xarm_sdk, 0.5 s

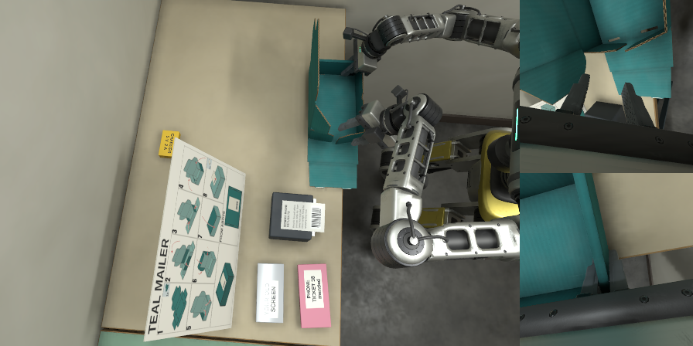R 452 -235 26, 35 6 -94, 19 -98 0, 9. L 424 30 147, 52 2 -85, -80 36 -48, 46. Base. Camera 581 426 1011, 5 -27 -96, -97 -23 1
right.set_servo_cartesian([451.8, -234.8, 25.8, 179.8, -20.7, 10.8])
right.set_gripper_position(70)
left.set_servo_cartesian([424.1, 30.4, 146.7, -150.7, 11.9, -107.5])
left.set_gripper_position(358)
base.move(0.0, 0.0, 0.0)

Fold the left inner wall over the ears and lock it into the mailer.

right.set_servo_cartesian([451.0, -235.1, 18.9, 179.9, -20.2, 10.7])
right.set_gripper_position(50)
left.set_servo_cartesian([428.8, 45.6, 177.9, -156.7, -14.8, -83.0])
left.set_gripper_position(381)
base.move(-0.1, 0.0, 0.0)
